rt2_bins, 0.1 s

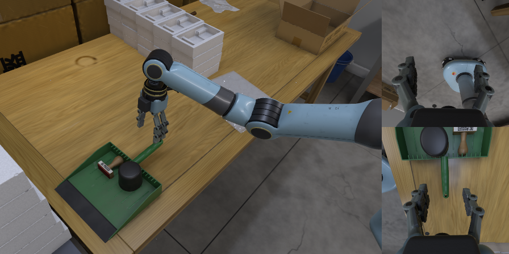R 592 -494 889, 9 9 -99, 72 -70 0, 68. L 501 241 769, 0 0 -100, 0 -100 0, 104. Camera 570 126 1545, -12 -70 -71, -99 7 10

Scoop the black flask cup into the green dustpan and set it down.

0 128 128 132 128 128 128 89 128 128 128 128 128 128 0
